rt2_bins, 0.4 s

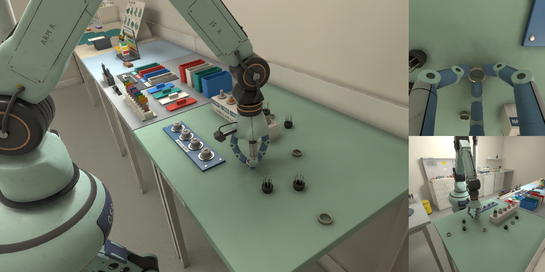R 459 -4 29, 0 0 -100, 22 98 0, 23, tips 0 -20 146, 17 10 146, -17 9 146. Base. Camera 259 -559 497, 13 83 -54, 97 -22 -11

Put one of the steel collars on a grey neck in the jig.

0 86 162 148 128 128 128 241 128 128 128 128 128 128 128 128 128 128 128 128
